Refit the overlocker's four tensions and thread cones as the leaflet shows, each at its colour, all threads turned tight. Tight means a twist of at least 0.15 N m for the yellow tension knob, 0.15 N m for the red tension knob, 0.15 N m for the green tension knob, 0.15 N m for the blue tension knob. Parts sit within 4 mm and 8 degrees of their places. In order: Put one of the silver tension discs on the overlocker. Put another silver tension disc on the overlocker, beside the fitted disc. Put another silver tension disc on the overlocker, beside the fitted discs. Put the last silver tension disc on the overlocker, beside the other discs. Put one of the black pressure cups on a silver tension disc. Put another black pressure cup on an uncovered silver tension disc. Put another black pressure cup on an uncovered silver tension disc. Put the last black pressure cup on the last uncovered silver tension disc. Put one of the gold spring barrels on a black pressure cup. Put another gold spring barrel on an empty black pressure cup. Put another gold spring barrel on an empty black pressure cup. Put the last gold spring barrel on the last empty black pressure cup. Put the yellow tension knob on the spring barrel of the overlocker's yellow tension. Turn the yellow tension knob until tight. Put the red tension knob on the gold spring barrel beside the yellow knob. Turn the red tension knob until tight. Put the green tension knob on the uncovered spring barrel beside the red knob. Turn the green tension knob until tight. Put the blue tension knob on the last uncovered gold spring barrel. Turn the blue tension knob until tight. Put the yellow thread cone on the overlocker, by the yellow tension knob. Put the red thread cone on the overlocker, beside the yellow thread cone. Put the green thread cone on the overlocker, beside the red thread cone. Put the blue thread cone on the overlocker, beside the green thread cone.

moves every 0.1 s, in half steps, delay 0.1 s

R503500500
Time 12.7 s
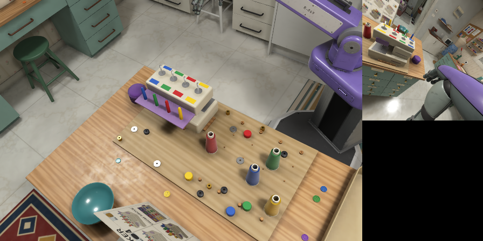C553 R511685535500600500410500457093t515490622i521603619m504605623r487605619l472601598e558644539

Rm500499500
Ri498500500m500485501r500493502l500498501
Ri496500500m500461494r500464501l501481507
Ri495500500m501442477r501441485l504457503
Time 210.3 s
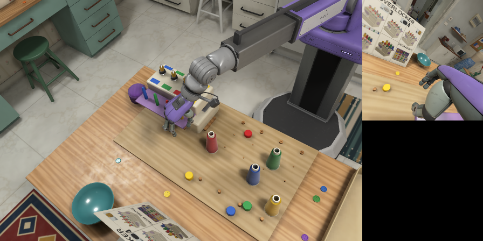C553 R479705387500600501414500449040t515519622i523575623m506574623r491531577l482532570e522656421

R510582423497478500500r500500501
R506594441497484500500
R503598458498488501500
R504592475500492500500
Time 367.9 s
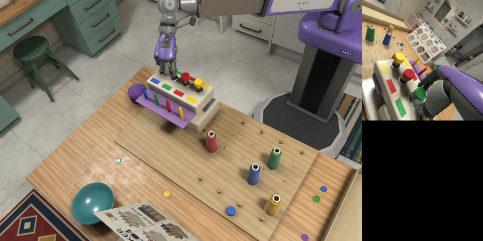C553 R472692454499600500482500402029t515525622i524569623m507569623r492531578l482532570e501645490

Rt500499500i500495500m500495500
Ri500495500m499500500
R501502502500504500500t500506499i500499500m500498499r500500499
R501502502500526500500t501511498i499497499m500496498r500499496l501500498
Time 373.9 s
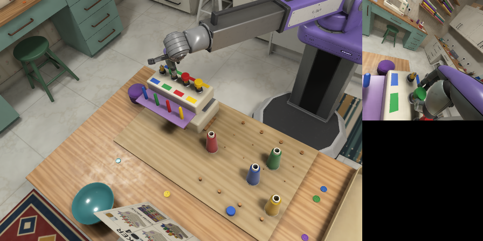C553 R472693454499600500488500599027t515525622i524567623m506567623r492529568l483530558e504645442

R501500502502496499500t500499500i500501500m500501500
R501500502499462498500t501499500
R501500502499430498500t501495500i500505500m500505500l500500501
R501500502500404500500t500495500i500506500m500506500r500500503l500499504
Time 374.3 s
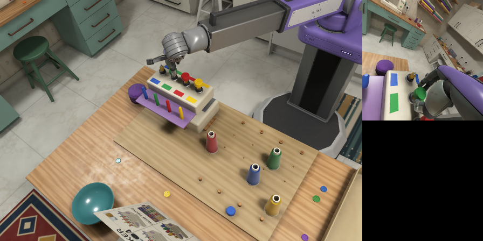C553 R472693454500600500468501595030t515524622i525569623m506569623r492529568l483530558e508645445

R503502500501390502500t500497500i499505500r500500505l499501508
R504502502500384503500r500500505l500501506
R502500503498382501500r499501503l500501504
R502500503498380501500r499501503l500501502
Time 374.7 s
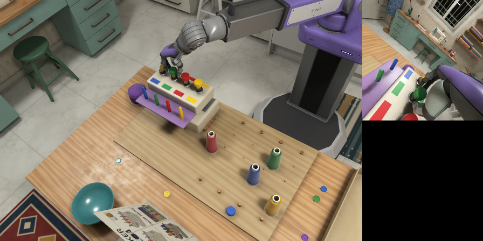C553 R472693454501600500411501545038t515521622i524574623m506574623r492529574l483531565e522646459

R501500502498382501500l500501502
R501500502497382502500r500501503l500501502
R500498503497384502500r500501502l500501502
R501498504496384501500l500501502
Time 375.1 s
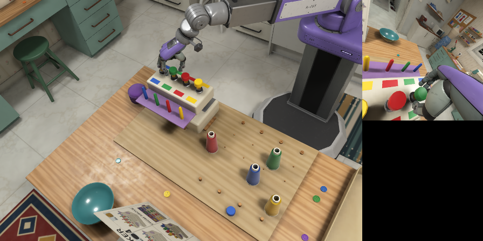C553 R472693454500600501406501466038t515521622i524574623m506574623r491530577l482532567e522646477

R501498504497382500500r500501501l500501503
R500500503497382500500l500500503
R500500503497392500500t500504500i500495500m500496500
R500500503497410500500t500505500i500494500m500494500
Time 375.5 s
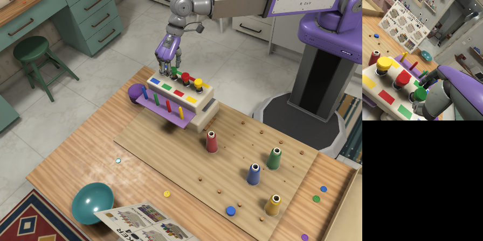C553 R472693454499600501457501410037t515521622i524573623m506574623r491532579l482532570e508646489

R501498504497438500500t500505500i500494500m500494500
R502500503499468498500t500504500i500494500m500494500
Rt500504500i500494500m500494500
Rt499499500i500493500m500496500
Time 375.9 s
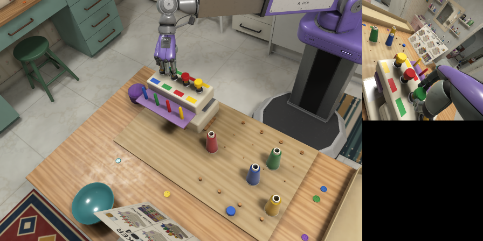C553 R472693454499600500484500401026t516526622i524566623m506567624r491532579l482532570e500645490

R501500502t500504499i500497500m500497499r500500499
R501500502499506498500t500510497i499496499m500496498r500499496l501500498
R502500503499526498500t501517495i499494499m500493497l501499496
R502502503500554500500t502519494i498491498m500491496r500499496l502499496
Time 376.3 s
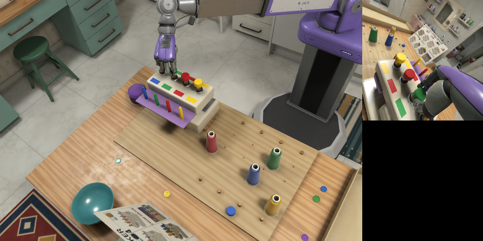C553 R472693454500600500481500402024t515526622i524565623m506566623r491531577l482532569e500645490

R501500502500582500500t502519494i499490498m500489496r500499496l502499496
R501500502501604502500i498489497r500499496l502500496
R501500502501614502500m499489496r500499496l501499496
R501500502500618503500t503518494i498490498r500499496l501499496
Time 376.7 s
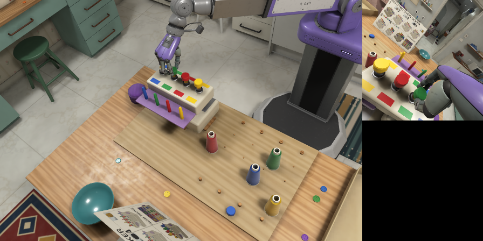C553 R472693454501600500423501436023t514527622i524564623m507566623r492530573l484531563e517646484

R501500502500618503500r500499496l500499496
R502500503501618502500
R502500503501618502500r500499496
R502500503501620502500t504518494r500499496l500501499
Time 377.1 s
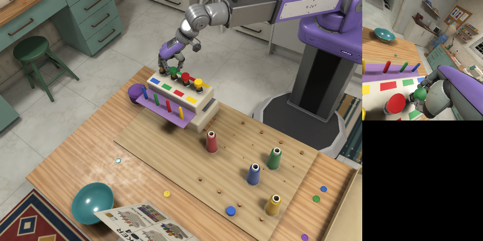C553 R472693454500600499401501512023t514528622i524564623m506567623r492529569l484530559e525646468

R502500503503618500500
R502500503502620499500t506518495m499488496r500500496l500501499
R504500505502620499500
R505498504502616499500t509518494m499486495
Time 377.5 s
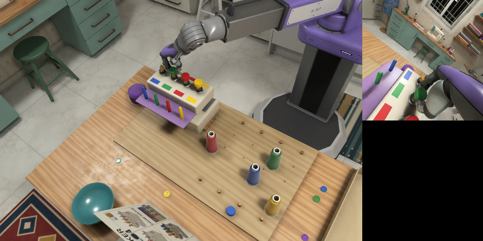C553 R471693454499600498440501580022t510528622i525563623m506567623r492528566l483531557e516645450

R505498504503600498500t511519494m500487495r500501497l501500500
R505498504503580498500
R507498502500548497500t515519494i497491498
Rt516519493i497490497m499490496
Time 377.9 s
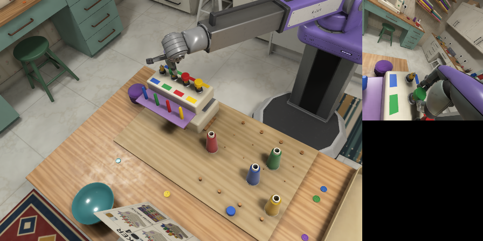C553 R472693455499600500490500600021t508528621i525564623m507565623r492529564l483531556e503645443

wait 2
Ri497488497
Rt508509498i498494499m500495498r500500499
Rt500499500i500499500m501500500r500500501l501500500
R500498500500502500500i500501500m500501500r499500500l499500500
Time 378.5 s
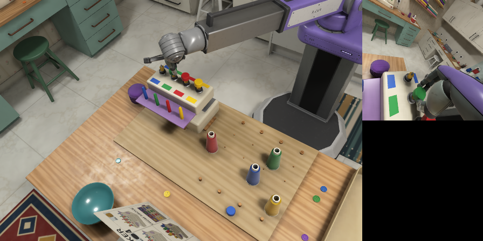C553 R472693455500600500491500600022t509528621i525565623m506565623r492529564l483531556e502645442

Rt501499500r500500499l499500500
Rt501499500i500501500m499500500r500500499l500500501
Rt501499500m500500499l501500500
Rt501495500i500505500m500504500r500500501l501500501
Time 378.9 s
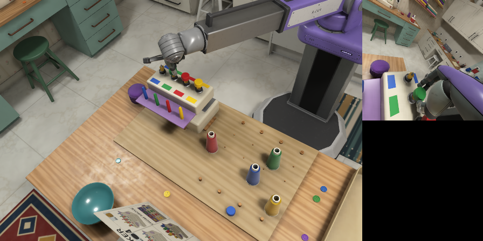C553 R472693454500600500492500600026t508526621i525567623m506568623r492529564l483531556e502645442

Rt504493500i499509499m500508499r499501507l500499505
Rt505495501i499507500r499501506l500500509
Rt505498501i499503500m500504500l500500506
Rr500501503l499502509
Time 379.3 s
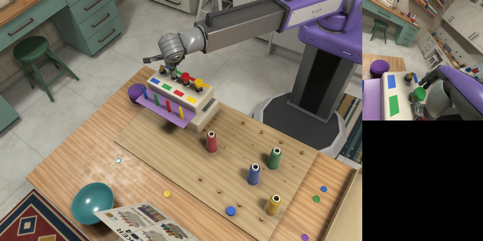C553 R472693454500600500492500600040t513520622i524575623m506575622r492530571l483530563e502645442

Rt502501500m500499500r500501503
Rm500499500r500501503
Rr500501503
Rr500501503l501501502
Rl501501502
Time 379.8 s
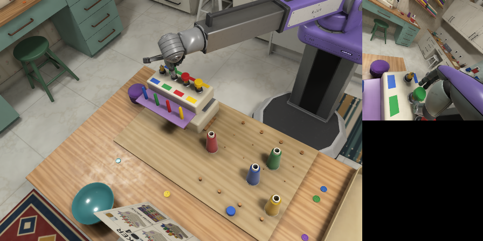C553 R472693454500600500492500600038t515521622i524574623m506574623r492532577l482532570e502645442

hold
R501500502500496500500
R501500502500480500500
R501502502500458500500
R502502503500434500500
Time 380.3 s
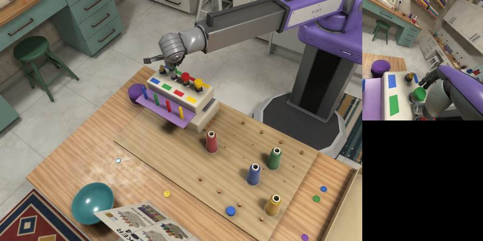C553 R472693454500600500483500599038t515521622i524574623m506574623r492532578l482532570e505645443

R501500502498418501500
R501500502500410503500
R502500503500410503500
R502500503501422502500
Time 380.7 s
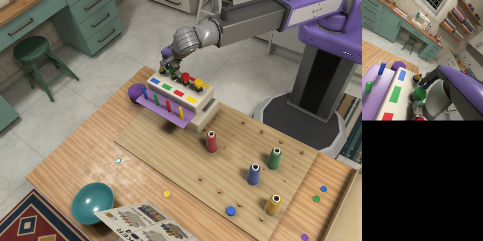C553 R472693454500600500434500575038t515521622i524574623m506574623r492532578l482532570e518645452

R502500503498438501500t500502500i500496500m500498500
R501500502498464501500t500505500i500493500m500495500
Ri500493500
Rt500505500i500493500m500495500
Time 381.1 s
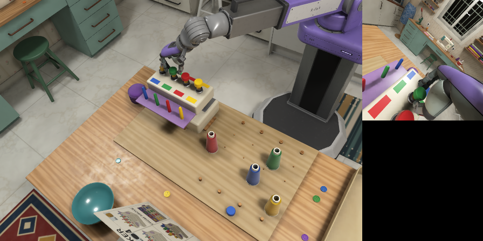C553 R472693454500600500411500546031t515524622i524569623m506571623r492532578l482532570e523646459

Rt500504500i500493499m500495500
Rt500499500i500498500m500495500
Rt500501500i499496500m500499500
Rt501510497i499493499m500497498r500499498l501500499
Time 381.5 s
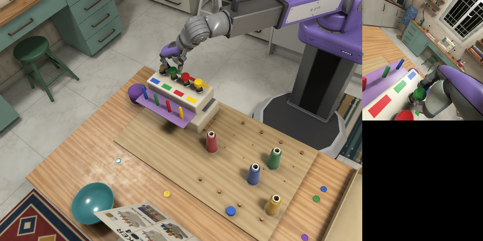C553 R472693454500600500411500546027t515525622i524567623m506567623r492532578l482532570e523646459

Rt502519494i498489498m500493497r500499496l501499496
Rt502523492i498487497m499490496l502499496
R502500503500502500500i498487497r500499496l502499496
R502500503500520500500i498486497m499490497r500499496l502500496
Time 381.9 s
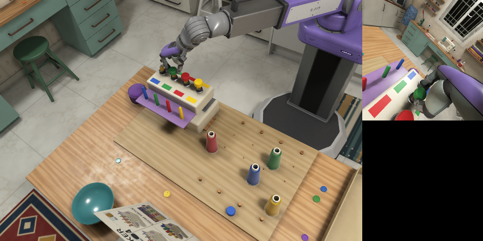C553 R472693454500600500412500547024t515527622i524565623m506567622r492531574l483531566e523646459

R502500503500542500500r500499496l501499496
R502500503500566500500r500499496l501499496
R502500503500584500500t504521493m500490496r500499496l501499496
R504500505500592500500t507521493m500489496r499499496
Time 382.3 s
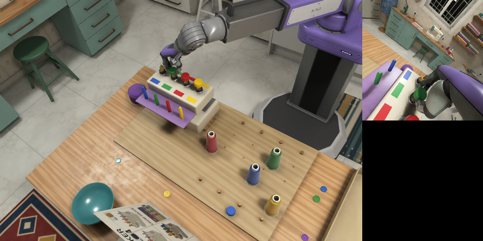C553 R471693454499600499436500577022t509528621i525563623m506567623r492530570l483530561e517645450

R506500505502592499500t511521493i497490498r499499496l501500497
R506500505502580499500t514521493m499487495r500499496
R505498504500564497500
R508498504499538498500t516521493i496491498r500500496l500501499
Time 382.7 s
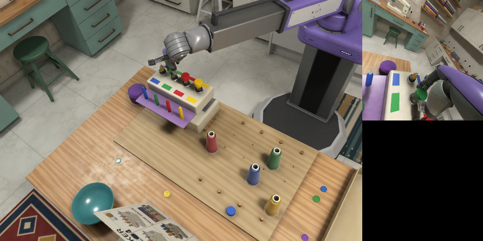C553 R471693454499600500480500598021t507529621i526561623m506568623r492529567l483530558e507645444

hold
R510498503502506499500t518521492
hold
hold
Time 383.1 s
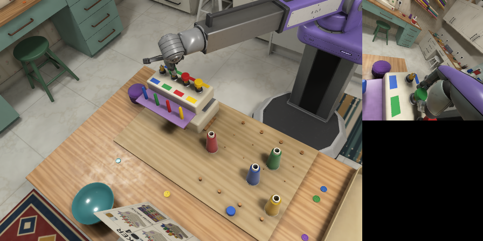C553 R471693454499600500490500600021t508529621i526561623m506567623r492529564l483531557e502645442

R508498504499504498500t510511498i498495499m499493498r500500499
Rt499500500i500499500m500499500r500500501
Rt500499500i500501500m500501500r500500501
Rr500500499
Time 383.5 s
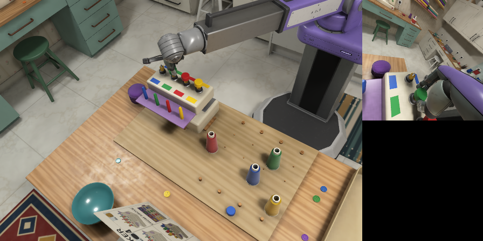C553 R471693454500600500491500600023t506527621i527562623m506568623r492529565l483531557e502645442

Rt501500500i499501501m500501500r500500499
Rt500500499i499500500m500502500
Rt500496499i499504500m500505500r500500501
Rt504492500i499511500m500508500r500500503l499501504
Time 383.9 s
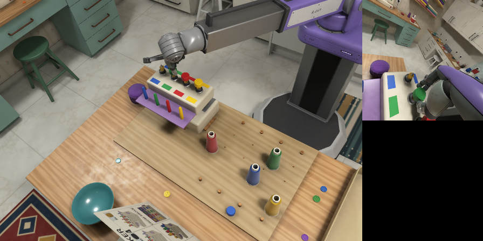C553 R472693455500600500492500600027t507525621i526565623m506570623r492529565l483531557e502645442

Rt506493501i499516500m500506500r499501509l500500505
Rt506497501i498509499m500503500l500501510
Rt504501501i498501499m500499500r499502508l500501507
Ri499496499m500498500r500502505l500501507
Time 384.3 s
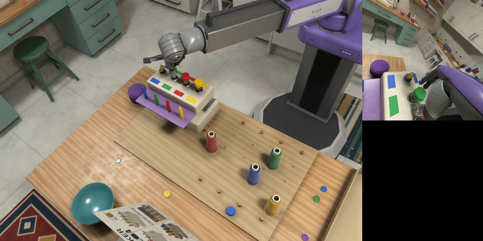C553 R472693454500600500492500600042t513520622i524577623m506576623r491530574l482531566e502645442

Rr500501503l500501502
Rr500501502l500501502
Rl500501502
Rt501500500l500500503
Rl500500501
Rt501498500i500502501m500502500l500500501
R501490502l500500501
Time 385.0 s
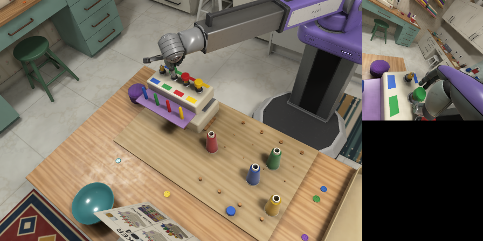C553 R472693455500600500492500600039t515521622i524574623m506574623r491532578l482532570e502645442

R503478498i500502500
R508466484500494503500
R515462466500488503500
R525470439500478503500
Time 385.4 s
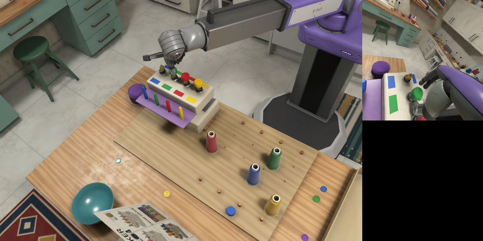C553 R473687451499600500488500599042t515519622i524576623m506576623r491532578l482532570e504640439

R532482416500470503500
R539496399499464506500
R541506395498462507500
R544514392496462505500
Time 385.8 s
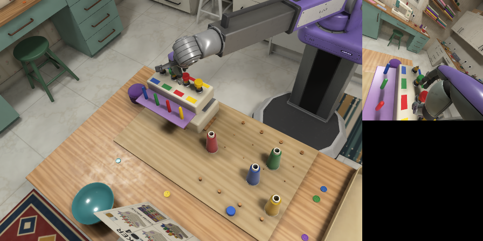C553 R479685432496600499466499594042t515519622i524576623m506576623r491532578l482532570e517638425

R543520393496462505500
R542528396496462505500
R543534398496462505500
R543538401495462504500
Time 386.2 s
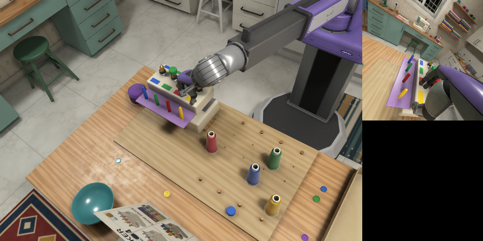C553 R487690410493600496442499582042t515519622i524576623m506576623r491532578l482532570e530643412

R543542403494462505500
R544546405494462505500
R544548405494462505500
R544548405494462502500
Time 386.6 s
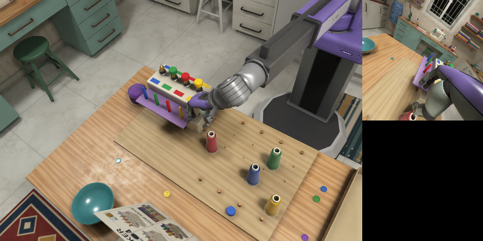C553 R496699390492599492423499564042t515519622i524576623m506576623r491532578l482532570e542651401

R544546405494462502500
R544544405494464502500
R543544403492464503500
R543544403492464503500
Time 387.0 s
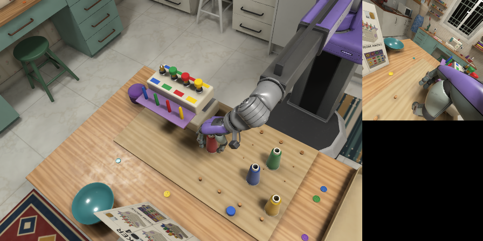C553 R504707370493599487410499543042t515519622i524576623m506576623r491532578l482532570e551659392

R543546403494464502500
R538550407493466500500
R536558411493468500500
R530570420494472499500
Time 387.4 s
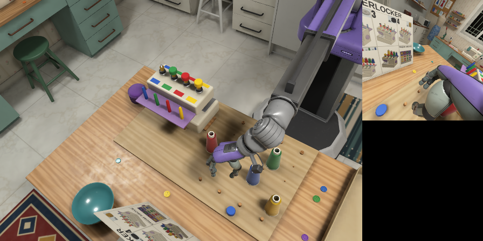C553 R512718350496598482402500520042t515519622i524576623m506576623r491532578l482532570e558668382

R525578429496478501500
R513580450496486501500
R506574468497492500500
R501556484
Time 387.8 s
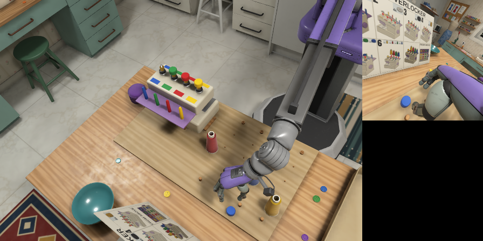C553 R516731339497598480400499509042t515519622i524576623m506576623r491532578l482532570e560678375

R500540493
R499524498
R498514501
hold
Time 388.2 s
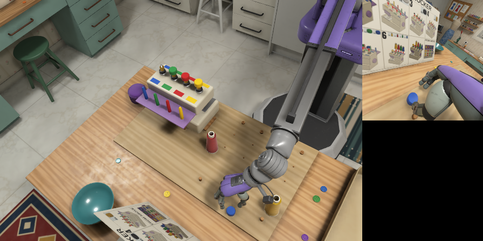C553 R516739337498598480400500508042t515519622i524576623m506576623r491532578l482532570e559686373

R500500503
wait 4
R498498504
hold
R498500504
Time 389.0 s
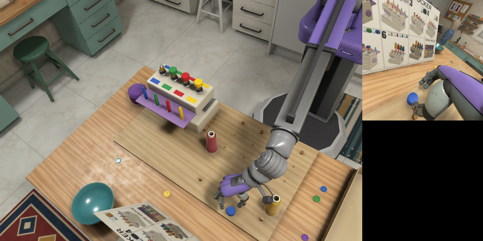C553 R516739337498598480400500508042t515519622i524576623m506576623r491532578l482532570e559686373

hold
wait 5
R502518499
R502534496
R502542493
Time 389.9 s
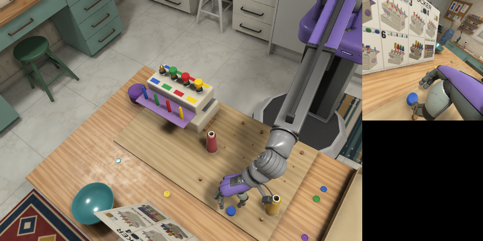C553 R516741337498598480400500508042t515519622i524576623m506576623r491532578l482532570e559689373

R501538494
R499530496
R499518498
R498510501
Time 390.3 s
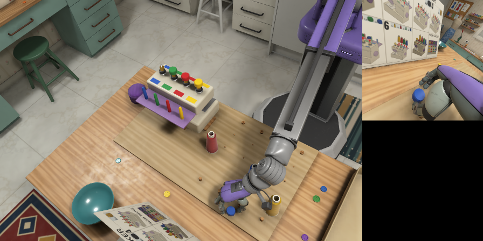C553 R516748335498598480400500508042t515519622i524576623m506576623r491532578l482532570e559694371

R500506503
hold
Rt500503500i500499500m500498500
Rt500506500i500496500m500494500
